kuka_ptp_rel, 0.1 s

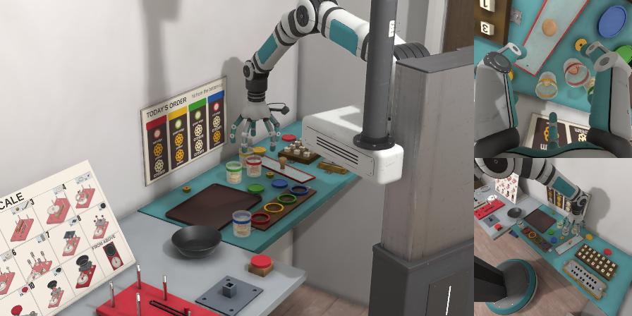R joints 3 72 59 0 49 -85, 740 -35 103, 0 0 -100, 14 99 0, 139, tips 0 -75 147, 74 -24 147, 46 64 147, -46 64 147, -75 -24 147. Torso joints 835. Base. Camera -1065 1154 971, 78 -48 -40, -53 -85 -1

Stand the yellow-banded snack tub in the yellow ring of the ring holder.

PTP_REL {A1 -0.08, A2 0.35, A3 -0.86, A4 -0.03, A5 0.54, A6 -0.82}
GRIP(124.1)
SET_thumb({thumb_x 0.0, thumb_y 0.9, thumb_z 0.0})
SET_index({index_x -3.7, index_y 1.4, index_z 0.1})
SET_middle({middle_x -2.3, middle_y -3.0, middle_z 0.1})
SET_ring({ring_x 1.8, ring_y -2.9, ring_z 0.1})
SET_little({little_x 3.6, little_y 1.0, little_z 0.0})
